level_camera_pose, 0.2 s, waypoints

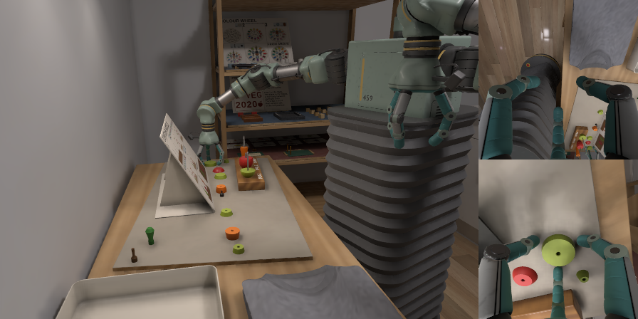R -148 479 1479, 0 100 0, 73 0 68, 68, tips 0 -42 147, 37 21 147, -36 21 147. L 328 165 633, 0 100 0, -77 0 -64, 66, tips 0 41 146, 36 -21 146, -35 -20 146. Base. Camera 1306, -1 30 95, 100 3 0
R463620620500600500573500568068t500500500i500500500m500500500 L582541408500600500423500436066t500500500i500500500m500500500 B500500500

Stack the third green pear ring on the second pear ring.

R463620620500600500573500568067
